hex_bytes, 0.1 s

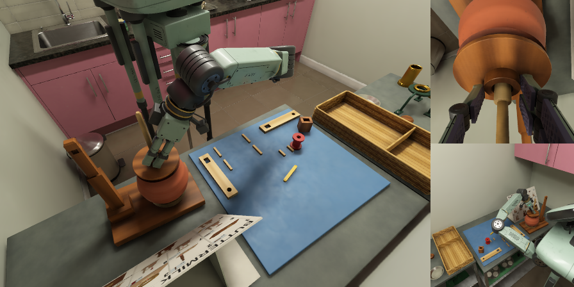R -169 406 353, -54 84 -7, 13 0 -99, 43. Base. Camera 622, -3 73 68, 100 4 0

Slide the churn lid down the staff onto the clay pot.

817800829800800800B86800800800
